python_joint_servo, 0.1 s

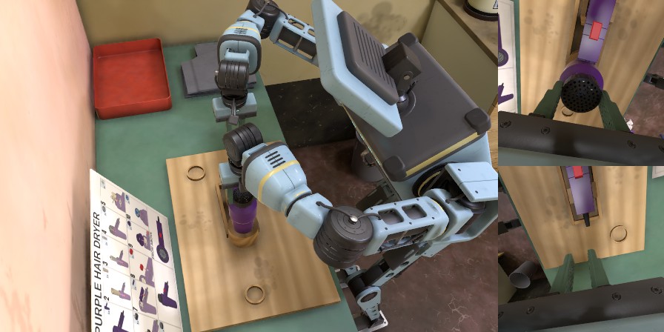R joints 144 42 -98 108 110 -94 -21, 469 -192 235, 0 -1 -100, 100 -8 0, 22. L joints 135 12 -93 86 -75 91 -22, 508 9 206, 1 -1 -100, -100 8 -1, 55. Torso joints 376. Base. Camera 711 700 1183, -20 -61 -76, -95 30 0
right.servo_j([2.516, 0.739, -1.705, 1.878, 1.922, -1.640, -0.364])
right.gripper.move(0.022)
left.servo_j([2.362, 0.218, -1.621, 1.496, -1.306, 1.595, -0.378])
left.gripper.move(0.055)
torso.move(0.376)
base.move(0.000, 0.000, 0.000)

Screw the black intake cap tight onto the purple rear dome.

right.servo_j([2.516, 0.740, -1.705, 1.878, 1.922, -1.640, -0.365])
left.servo_j([2.357, 0.215, -1.619, 1.489, -1.302, 1.595, -0.389])
left.gripper.move(0.049)
